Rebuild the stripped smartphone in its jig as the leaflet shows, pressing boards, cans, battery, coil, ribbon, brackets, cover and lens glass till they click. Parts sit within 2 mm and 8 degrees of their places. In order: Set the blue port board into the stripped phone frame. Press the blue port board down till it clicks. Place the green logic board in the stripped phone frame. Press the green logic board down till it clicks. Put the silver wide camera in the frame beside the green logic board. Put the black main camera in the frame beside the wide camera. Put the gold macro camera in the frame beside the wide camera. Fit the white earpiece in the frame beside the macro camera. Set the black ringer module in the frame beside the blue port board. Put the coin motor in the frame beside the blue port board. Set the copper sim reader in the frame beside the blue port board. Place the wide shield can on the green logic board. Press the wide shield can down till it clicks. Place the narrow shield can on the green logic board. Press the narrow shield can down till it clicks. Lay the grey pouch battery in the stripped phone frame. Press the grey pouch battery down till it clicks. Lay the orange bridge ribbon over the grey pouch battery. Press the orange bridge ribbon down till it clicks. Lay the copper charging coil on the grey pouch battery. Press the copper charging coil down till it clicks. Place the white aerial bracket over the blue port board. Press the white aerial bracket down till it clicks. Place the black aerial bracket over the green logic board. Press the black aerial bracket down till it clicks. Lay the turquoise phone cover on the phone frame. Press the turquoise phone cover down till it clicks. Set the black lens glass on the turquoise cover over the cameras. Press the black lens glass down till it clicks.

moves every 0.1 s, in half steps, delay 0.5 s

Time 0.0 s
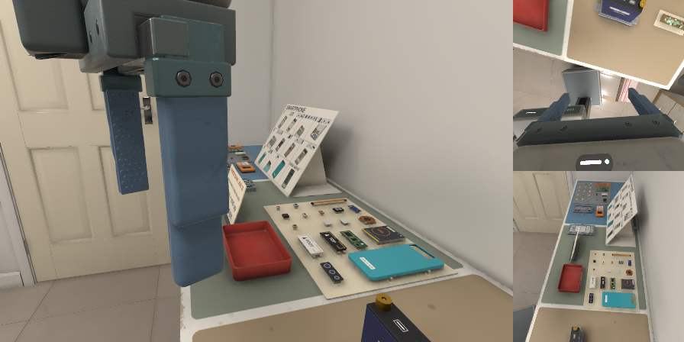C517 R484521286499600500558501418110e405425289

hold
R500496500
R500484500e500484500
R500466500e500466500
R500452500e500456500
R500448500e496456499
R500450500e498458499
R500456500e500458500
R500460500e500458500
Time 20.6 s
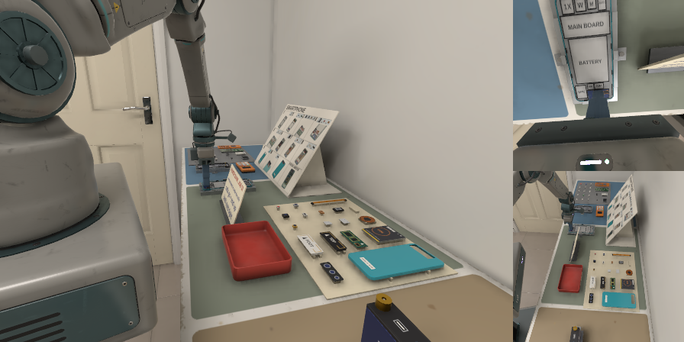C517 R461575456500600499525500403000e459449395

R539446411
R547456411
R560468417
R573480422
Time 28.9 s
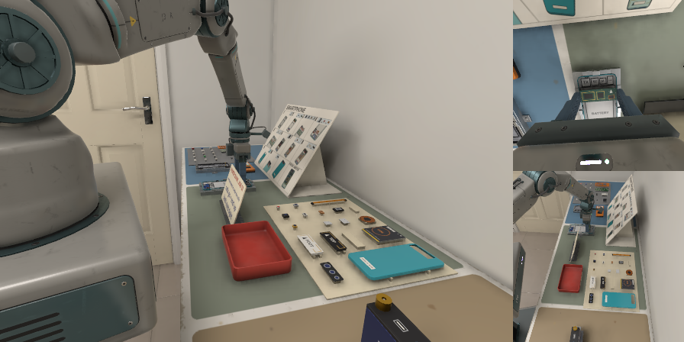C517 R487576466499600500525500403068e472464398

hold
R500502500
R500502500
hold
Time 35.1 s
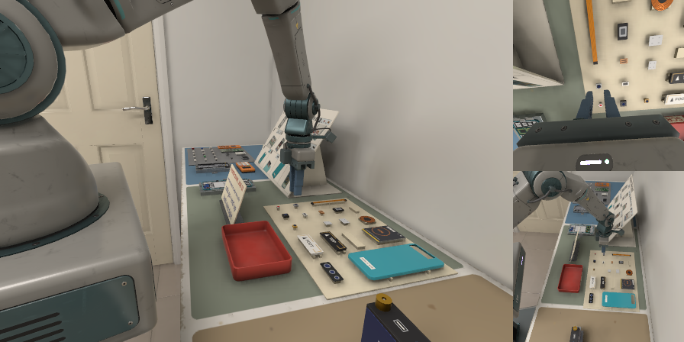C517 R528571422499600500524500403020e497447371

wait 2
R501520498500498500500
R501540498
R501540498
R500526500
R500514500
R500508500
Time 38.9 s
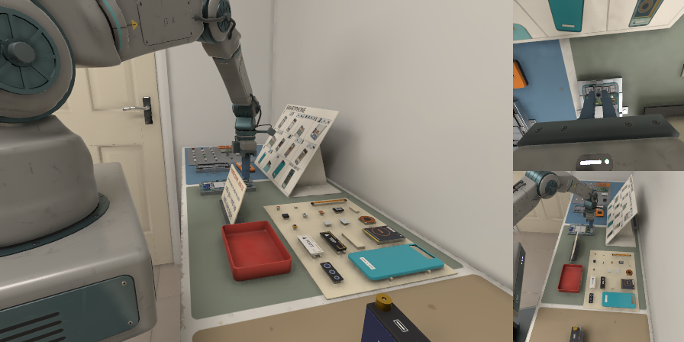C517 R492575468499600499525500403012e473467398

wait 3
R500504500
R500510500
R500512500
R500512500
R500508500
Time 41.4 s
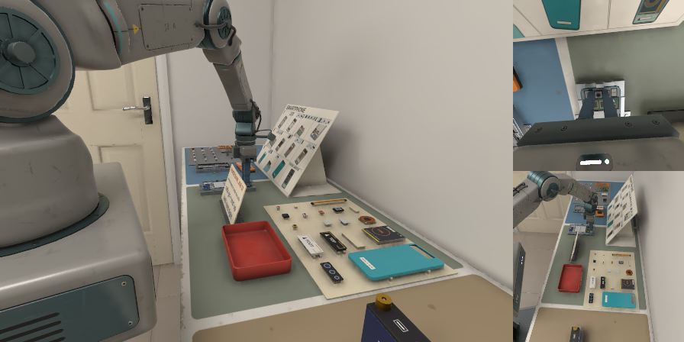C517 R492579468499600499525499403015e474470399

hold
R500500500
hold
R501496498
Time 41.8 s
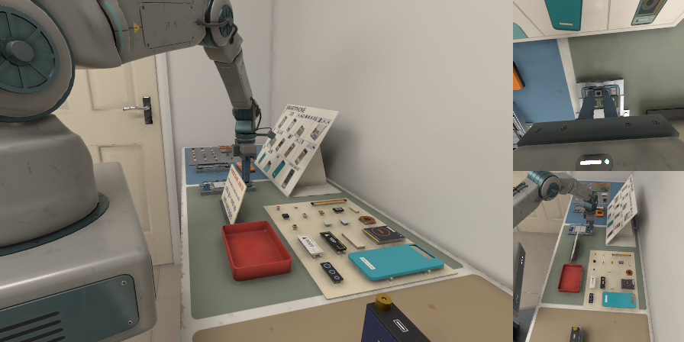C517 R492576468499600499525500403015e474468398

R502474492
R509454482500496500500
R519454460500472500500
R530470436500448500508
R537478417501434498500
R542480406501430498500
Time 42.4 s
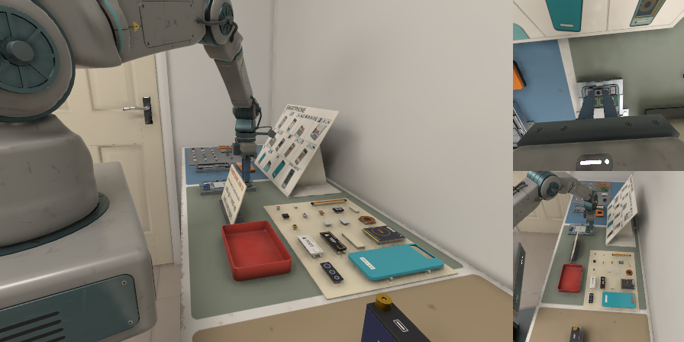C517 R492575468499600499525500403015e475466398

R543482402500428500500
R546488400500428500500
R544494400500428500500
R544498398498428499500
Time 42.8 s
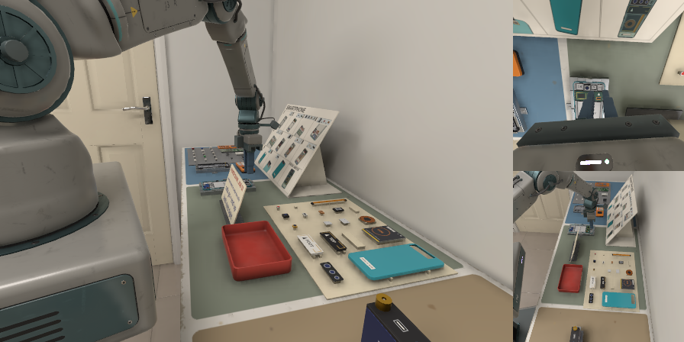C517 R496568460500600500543500410017e478457392

R544504398498428501500
R544510400498428501500e556490424
R542512406500430500500
R537514417500436500500
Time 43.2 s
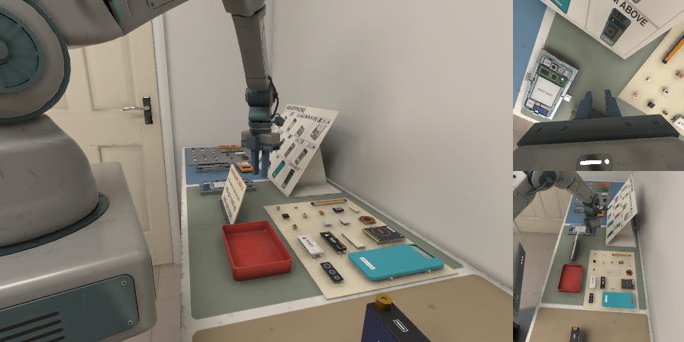C517 R506564437500600501586500449023e491443374

R524520442498458499500
R512526470498482499500
R505524489
R501516496500498500500
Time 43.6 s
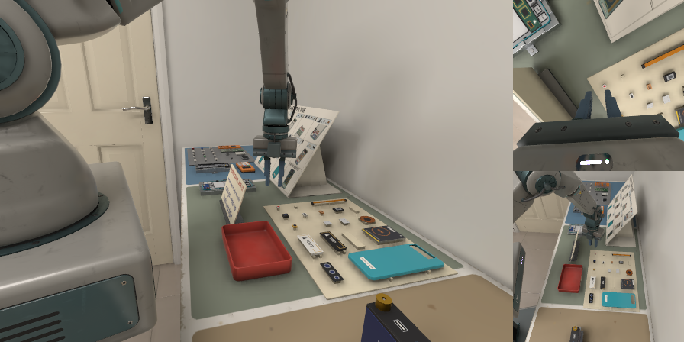C517 R515565416499600500600501499023e502440359

R500508500
hold
hold
hold
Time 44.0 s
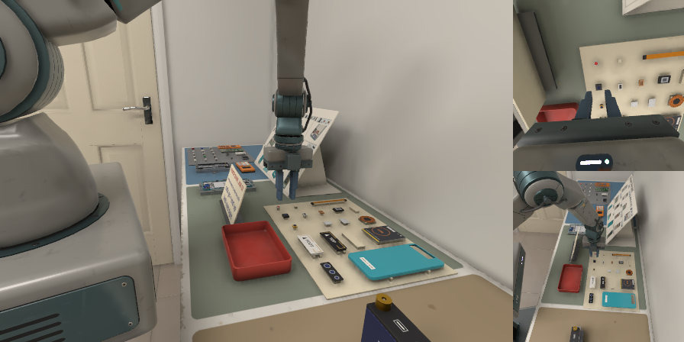C517 R519570406499600500597501524023e506442354

hold
hold
hold
R500520500
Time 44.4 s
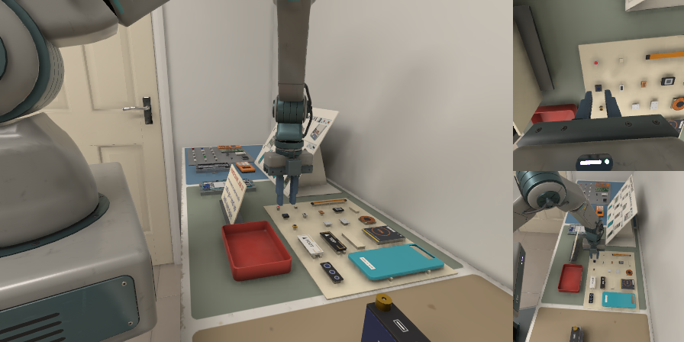C517 R519571406499600500597501525023e506442355

R501538498
R500540500
R502526501
R500514500500500500500
R500508500
hold
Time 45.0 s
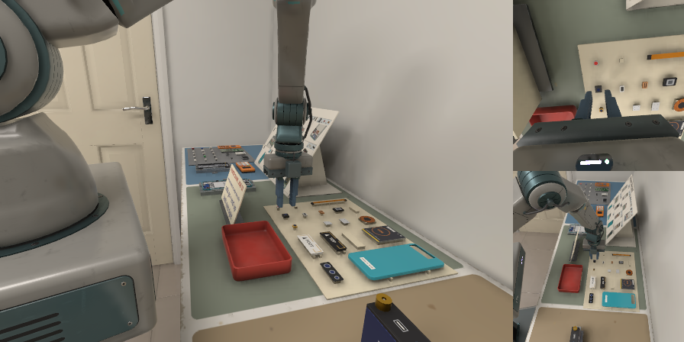C517 R519575405499600499597501525023e507445356

hold
R500500500500500500490
hold
hold
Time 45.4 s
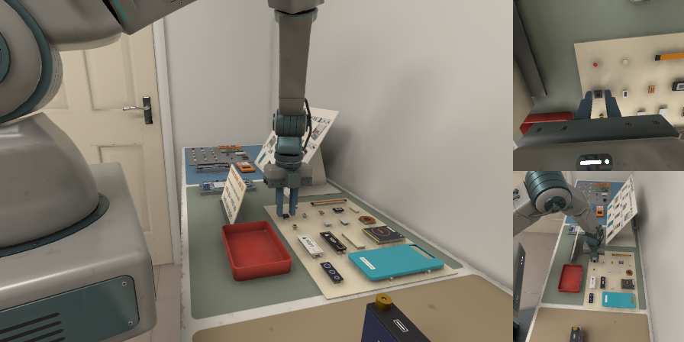C517 R519579405499600499597501525023e508447358

hold
hold
hold
R498472506
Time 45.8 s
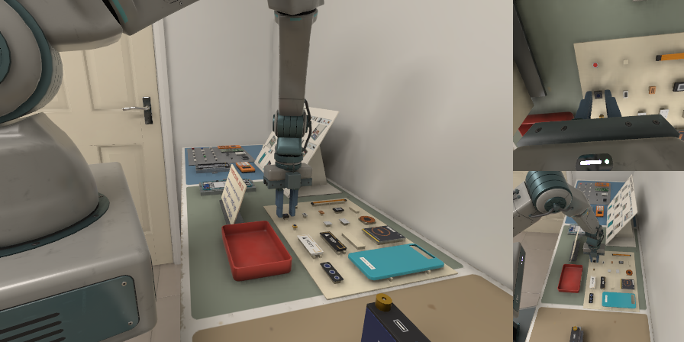C517 R519579405499600499597501525014e508448358

R494446515
R481442547
R466458578
R459470599500500500500
R456476602
R456482600
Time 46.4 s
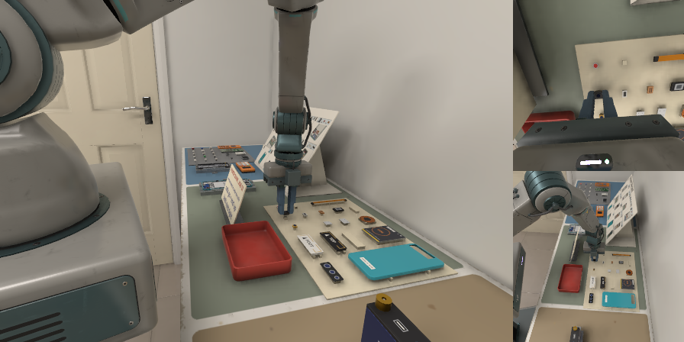C517 R519574407499600500597501525015e506444357

R456490602501500498500e475532555
R456496602e474540559
R456502602
R458508603
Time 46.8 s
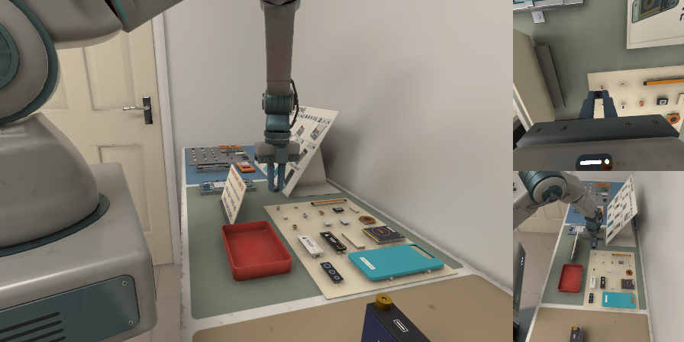C517 R511567425499600500597501525015e501445365

R458516603
R459518599
R461520591
R472526565
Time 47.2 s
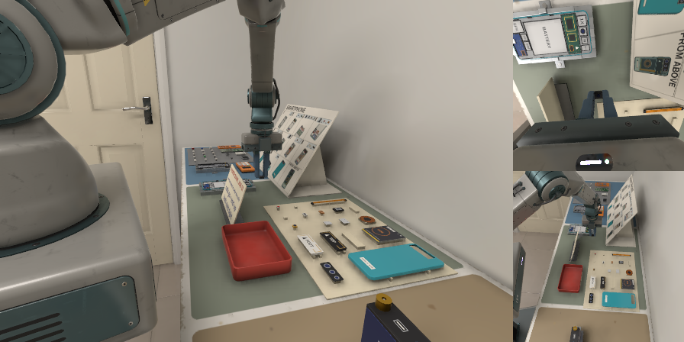C517 R502565447500600499597500525015e495453378

R484530535
R496526514
R501518504
hold
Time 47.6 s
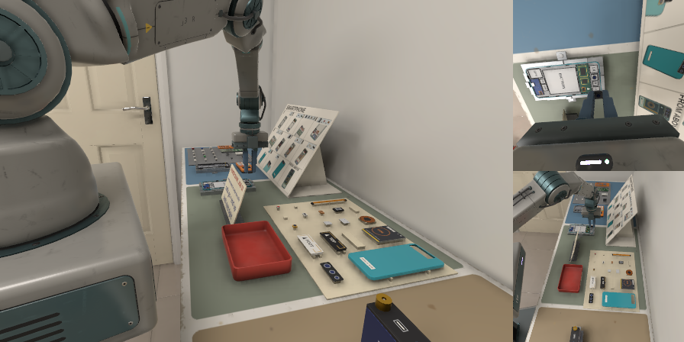C517 R493569468500600499597500525015e486467392

R501502498499500502500
hold
hold
hold
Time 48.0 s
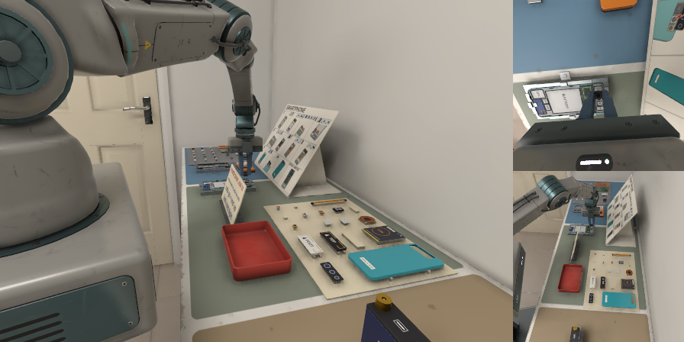C517 R492574473500600499597500525015e483475396

hold
hold
hold
hold
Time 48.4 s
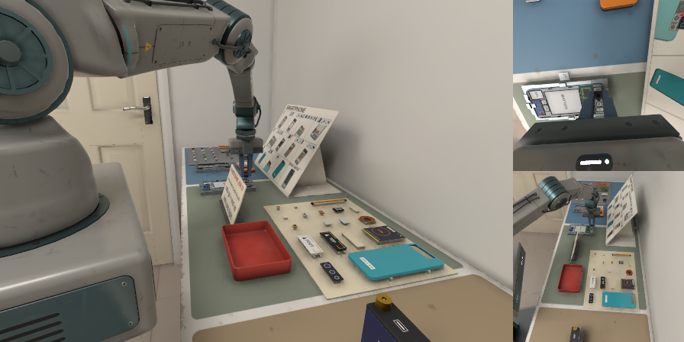C517 R492575473499600499597501525015e484475396

R498504499
R498510501
R498512501
R500510500
hold
R500502500
R500502500
R500502500
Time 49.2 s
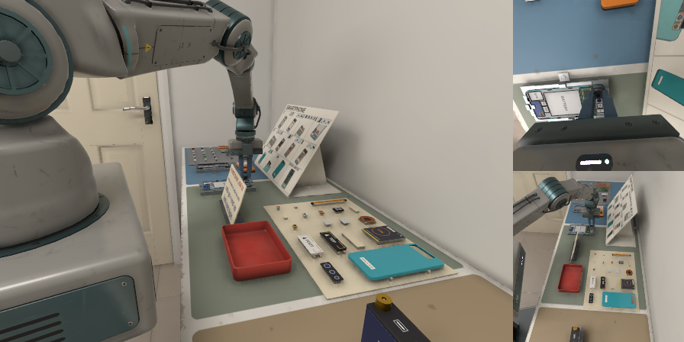C517 R491576473499600499597501525015e484476396

R500502500
R500502500
R500504500
hold
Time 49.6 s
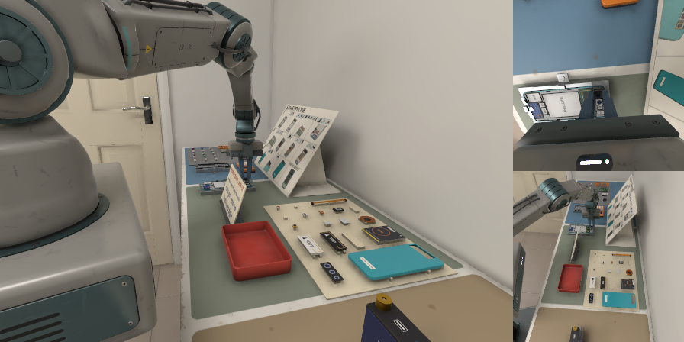C517 R491577473499600499597501525015e484477396

hold
R500502500500500500503
hold
hold
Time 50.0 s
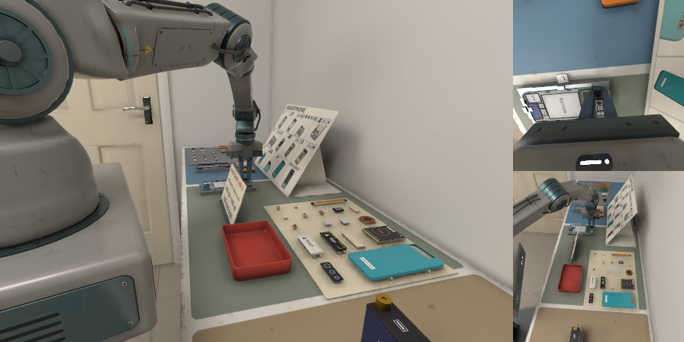C517 R491578473499600499597501525015e483477396

R500496500
R500492500
R500488500
R501488498
hold
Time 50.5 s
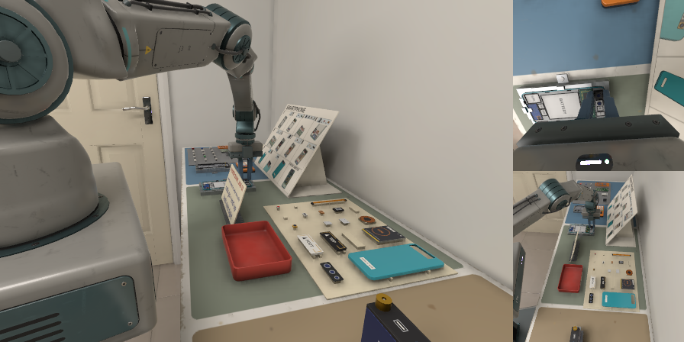C517 R491578473499600499597501525017e483478396

hold
R500500500
hold
R501496498
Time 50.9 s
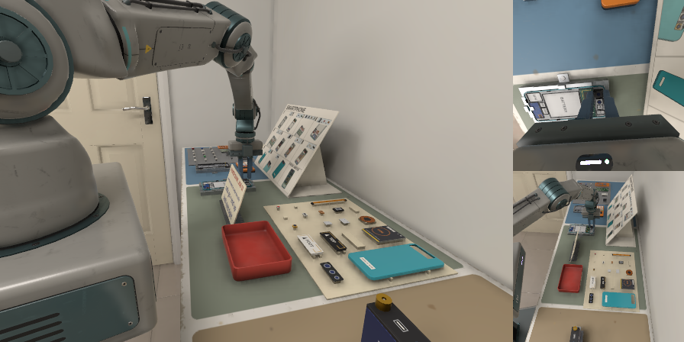C517 R491576473499600499597501525018e483476396

R503474490
R511454476
R523454444
R536470412
R543478396500500500500e548422430
R543480394e545430427
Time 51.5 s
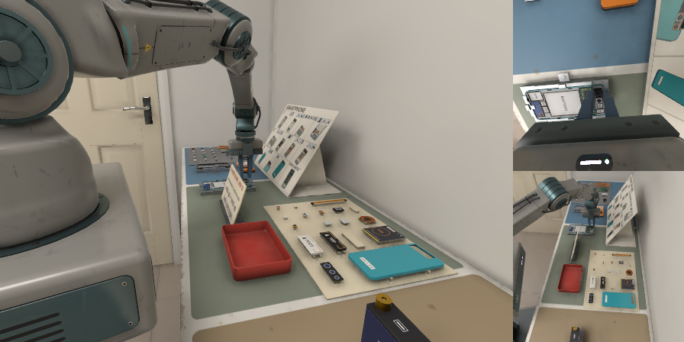C517 R491575473499600499597501525018e484474395

R541482395
R541486395500500500500
R541490395
R543496394
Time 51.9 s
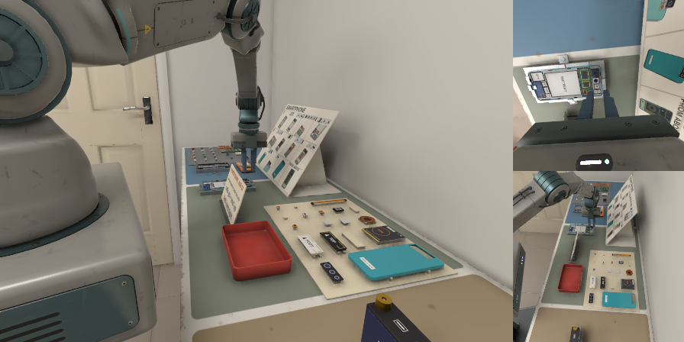C517 R497567459500600499597500525018e491458384

R543500394
R543504396
R543508396
R543512396
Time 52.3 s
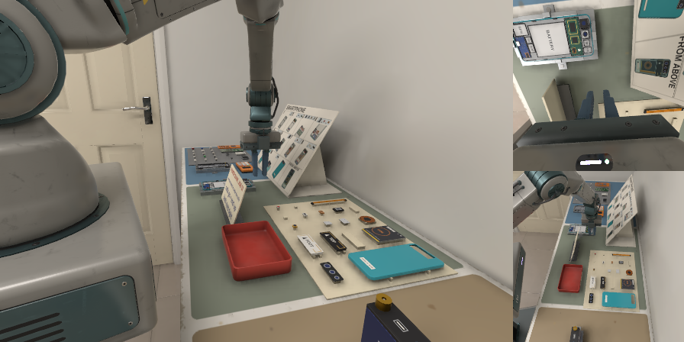C517 R505564437500600500597500525018e498446369

R541514395498500501500
R539514403e526494441
R528520429
R518526457
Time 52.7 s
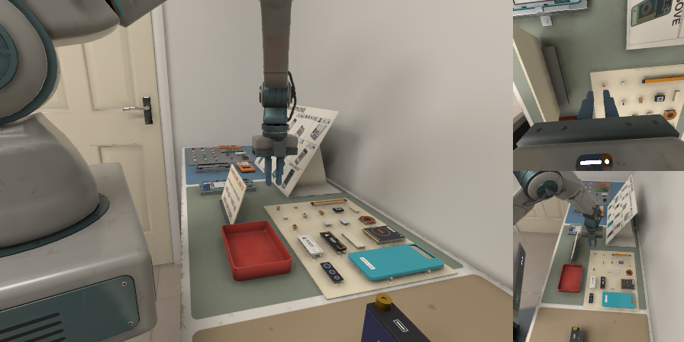C517 R514564415500600500597500525018e502439356

R507526483
R501518496
R500508500
R500502500
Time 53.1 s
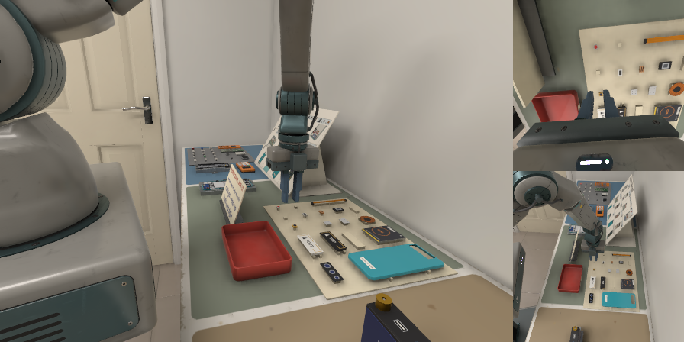C517 R522566396499600499597501525018e506437347

hold
hold
hold
hold
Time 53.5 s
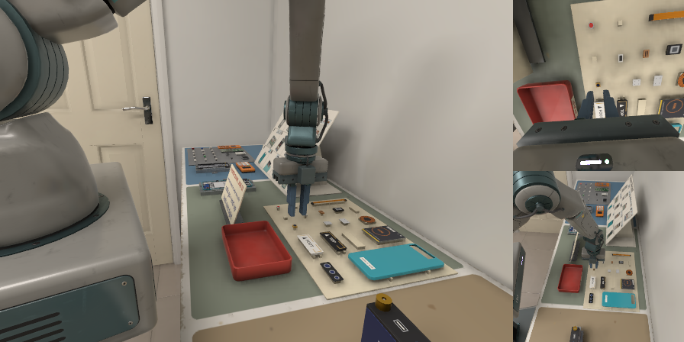C517 R524572390499600499597501525018e508439345

hold
R500520500
R500538500
R499540502
R499526502
R498514499
R501508498
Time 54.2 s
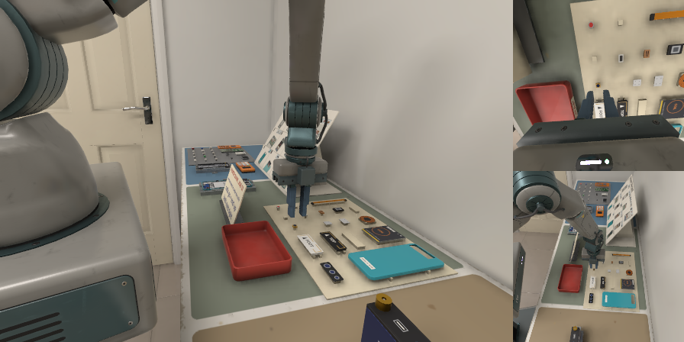C517 R524573390499600499597501525018e509440346

hold
hold
R500500500500500500491
hold
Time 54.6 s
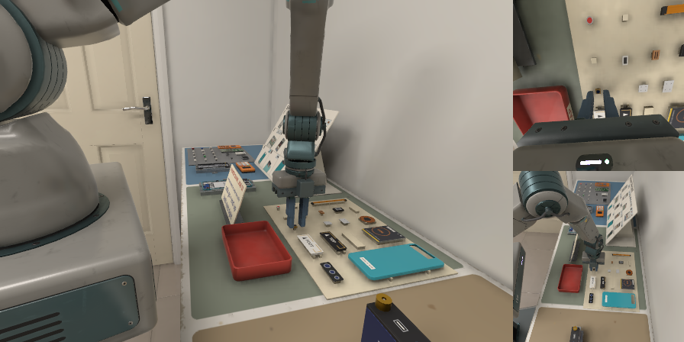C517 R524579390499600499597501525018e510444349

hold
hold
hold
hold
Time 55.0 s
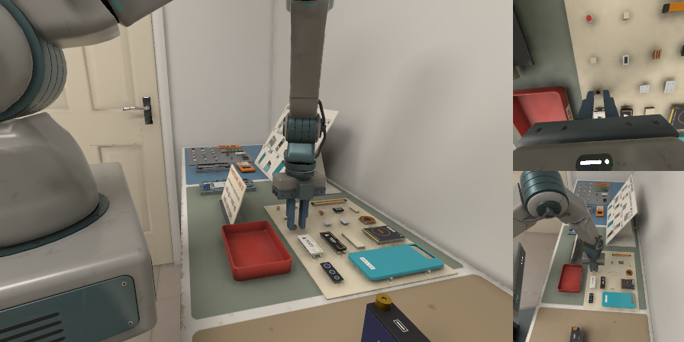C517 R524580390499600499597501525012e510445349

R499474504
R494448513
R483444541
R468458572
R462470593500500500500
R459474597
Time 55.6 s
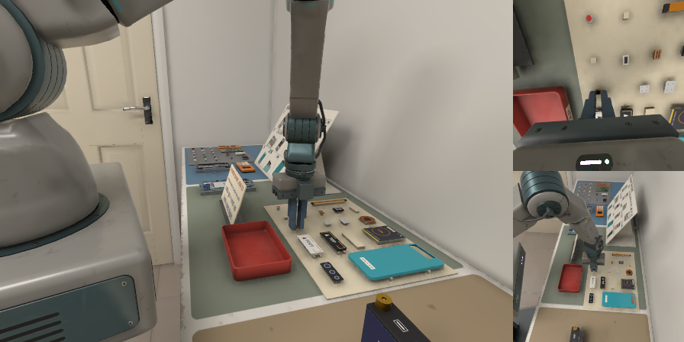C517 R524578391499600499597501525009e510443349

R459480597
R459486597
R459492599502500499500
R459496599e481530555
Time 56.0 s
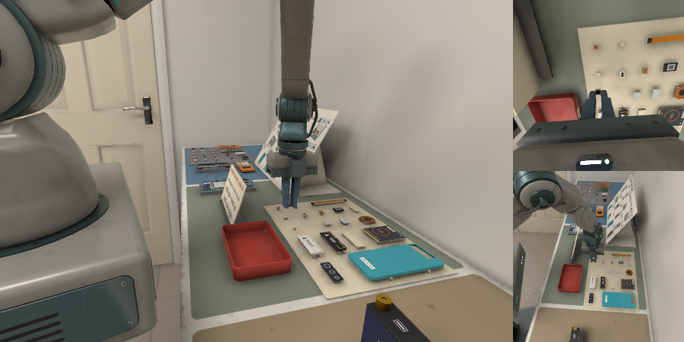C517 R519569401499600499597501525009e506439350

R459502597
R459508597
R459512597499500502500
R459516597
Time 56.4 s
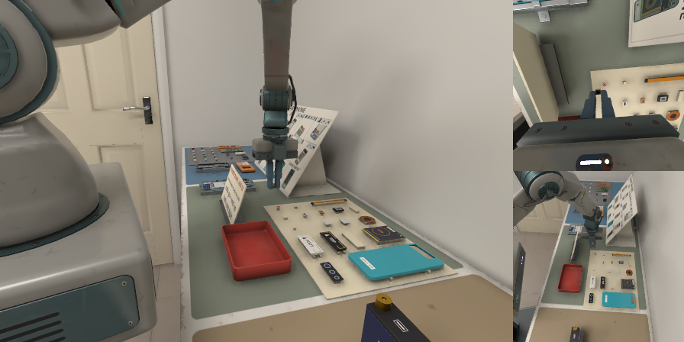C517 R510565424500600500597500525009e499443365

R462518593
R465520584
R476524558
R488530530
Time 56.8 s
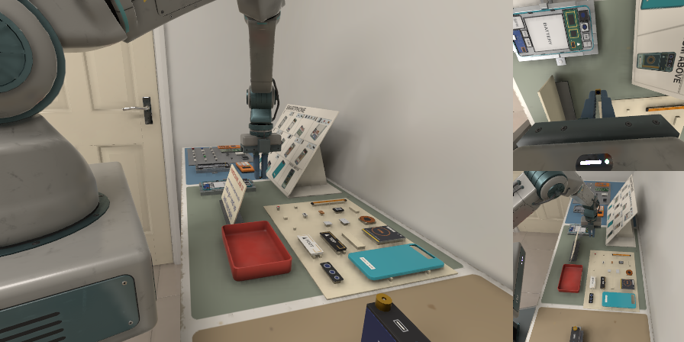C517 R501566445499600500597501525009e495452377

R497526510
R499516502
R501508498500500500500
R501502498
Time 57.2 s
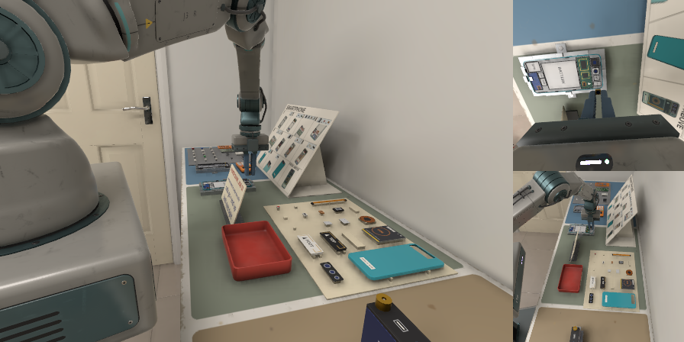C517 R495570461499600499597501525009e490462387

hold
hold
hold
hold
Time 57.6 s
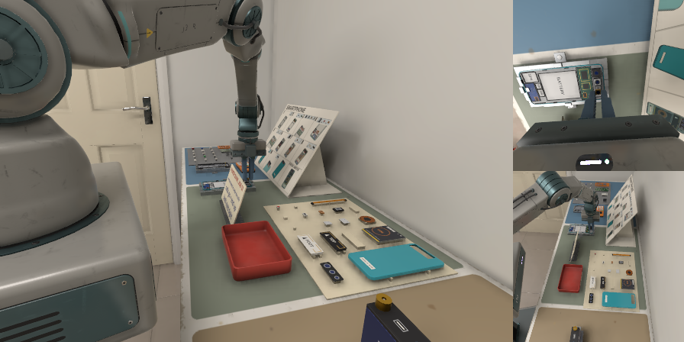C517 R494575463499600499597501525009e488467390

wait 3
R500506500
R499512502
R499514502
R500510500
R501508498
hold
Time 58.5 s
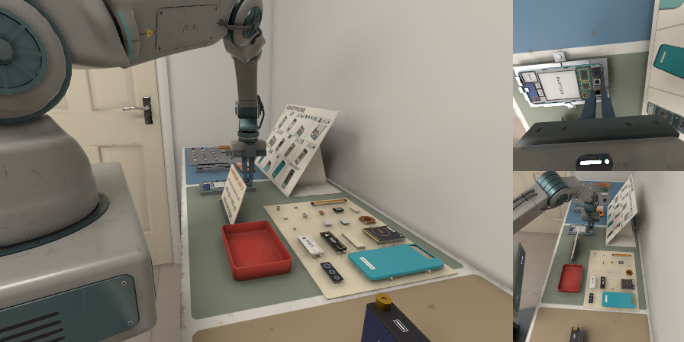C517 R494575463499600499597501525009e489468390

R500504500
hold
R498502499
hold
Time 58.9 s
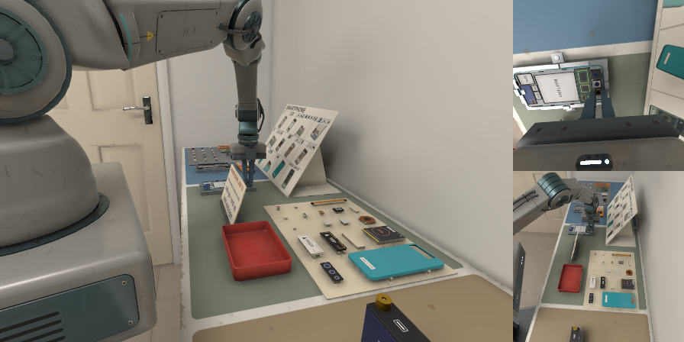C517 R494577463499600499597501525009e488469391

R500504500
R500506500
hold
hold
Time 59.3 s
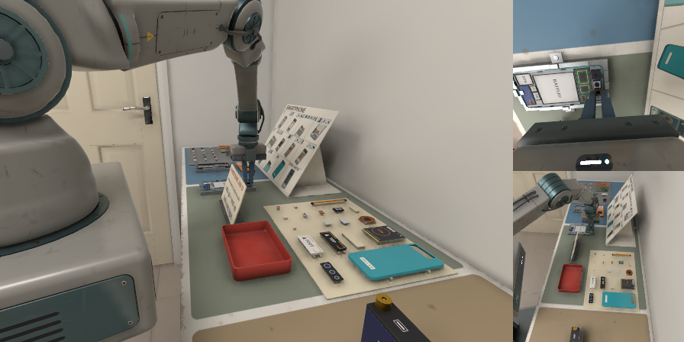C517 R494578463499600500597501525009e488470391

hold
hold
hold
hold
hold
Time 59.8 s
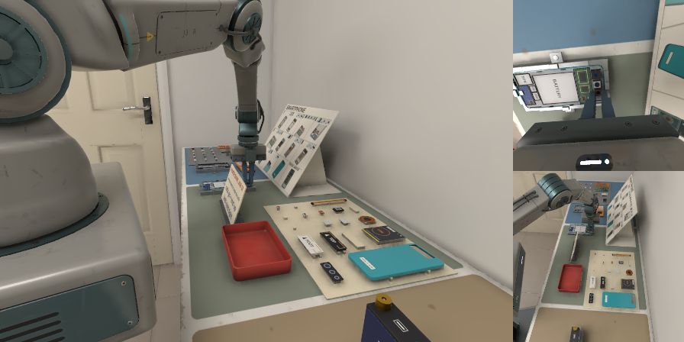C517 R494578463499600500597501525009e488470391

hold
R500500500
hold
hold
hold
R500502500
R500504500
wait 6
